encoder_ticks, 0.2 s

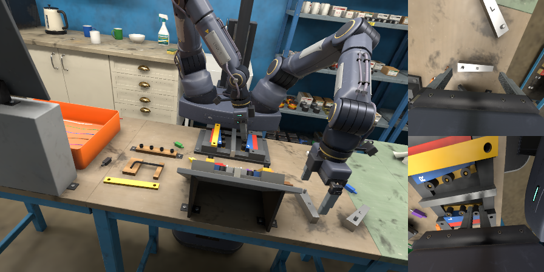R joints -24 43 19 121 -45 25 -5, 314 68 43, 3 28 -96, -99 10 0, 14. L joints 9 51 14 66 -33 67 -69, 601 244 70, 0 0 -100, 99 12 0, 110. Torso joints 580. Base. Camera 1085 -26 487, -85 -6 -52, -14 99 10
1776,2542,2264,3423,1541,2332,1996,14,2152,2629,2203,2804,1669,2810,1261,110,580,0,0,2048

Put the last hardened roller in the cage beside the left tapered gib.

1771,2549,2255,3424,1534,2322,2002,0,2152,2629,2203,2804,1669,2810,1261,110,580,0,0,2048
